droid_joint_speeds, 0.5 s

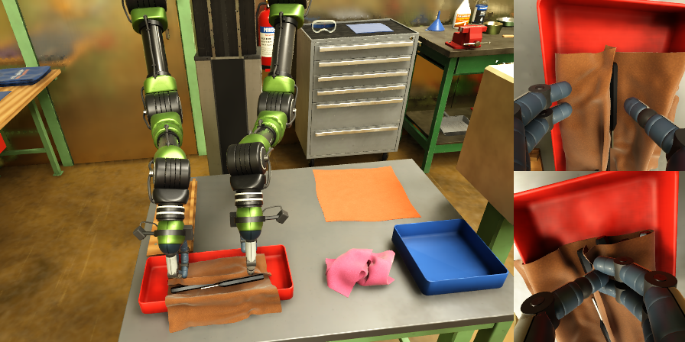R joints -16 36 58 -13 -51 -161, 750 -60 893, 9 0 -100, -100 -1 -9, 0, tips 0 0 141, 12 3 144, -12 3 144. L joints -11 33 69 -10 -63 -160, 722 105 914, 0 -4 -100, 99 10 0, 51, tips 0 33 145, 12 -35 146, -12 -35 146. Torso joints 658. Base. Camera 1353 162 1560, -84 -4 -54, -3 100 -4

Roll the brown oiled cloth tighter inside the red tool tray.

[0.00, 0.00, 0.00, 0.00, 0.00, 0.00, 1.00, 0.000, 0.000, 0.000, 0.000, 0.000, 0.000, 0.000, 0.000, 0.000, 0.06, 0.00, -0.01, 0.01, 0.00, -0.07, 0.71, 0.000, -0.002, 0.001, 0.000, 0.006, 0.000, 0.000, 0.005, 0.000, 0.000, 0.000, 0.000, 0.000]
